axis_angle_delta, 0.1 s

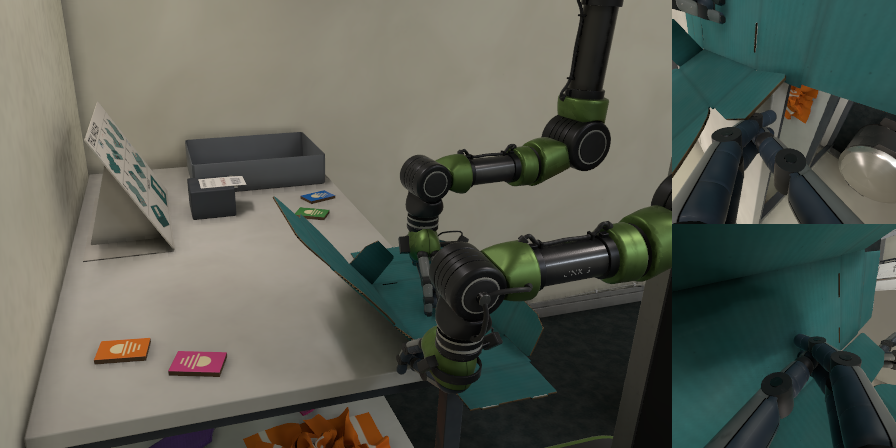R 441 -102 807, 10 62 -78, 13 77 63, 0, tips 0 29 138, 12 19 151, -12 22 154. L 560 107 818, 9 -68 -72, -10 72 -69, 0, tips 0 -28 139, 12 -17 152, -12 -18 153. Base. Camera 890 811 1375, -26 -89 -38, -96 28 0

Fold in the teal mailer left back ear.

right position: -0.1 0.1 -1.2; rotation: -0.88 0.44 -0.18 1.1; thumb: 0.0 0.4 -0.3; index: 0.0 -0.7 0.1; middle: 0.0 -0.5 -0.1
left position: -4.1 -1.3 1.7; rotation: 0.14 -0.01 0.99 2.0; thumb: 0.0 -0.5 -0.4; index: 0.0 0.3 0.0; middle: 0.0 0.3 -0.2
base: 0.0 0.0 0.0
